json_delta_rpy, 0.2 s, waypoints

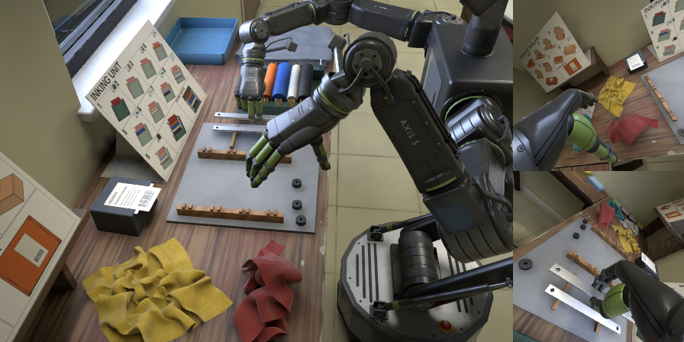R 537 -18 93, 1 0 -100, -1 100 0, 13, tips 15 32 124, 24 60 125, 6 60 125, -9 40 57, -21 40 52. L 400 448 329, 1 0 -100, -97 -25 -1, 96, tips 15 12 123, 21 -106 124, 4 -106 125, -13 -107 122, -28 -104 102. Base. Camera 347 999 829, 14 -72 -67, -99 -15 -5

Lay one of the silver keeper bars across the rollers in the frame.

{"right": {"position": {"x": -24.8, "y": -42.7, "z": 15.0}, "grip": 0.00, "thumb": {"thumb_x": 1.9, "thumb_y": 15.7, "thumb_z": -5.3}, "index": {"index_x": -1.4, "index_y": -7.1, "index_z": -3.0}, "middle": {"middle_x": -0.9, "middle_y": -7.6, "middle_z": -3.0}, "ring": {"ring_x": -1.0, "ring_y": 0.9, "ring_z": -0.7}, "little": {"little_x": 0.3, "little_y": 0.0, "little_z": -0.2}}, "left": {"position": {"x": -0.3, "y": -0.8, "z": -0.2}}}
